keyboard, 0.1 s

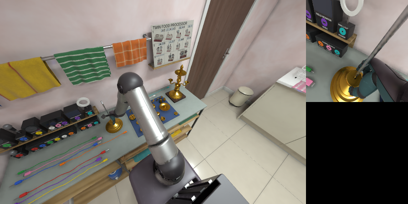R -349 757 477, -23 96 -17, -55 2 83, 35, tips 16 11 124, 15 78 125, 6 45 62, -10 43 56, -22 42 50. Base. Camera 1655, 0 74 68, 100 0 0

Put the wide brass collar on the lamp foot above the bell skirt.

> z4 thumb 0 -3 0 index 0 2 0
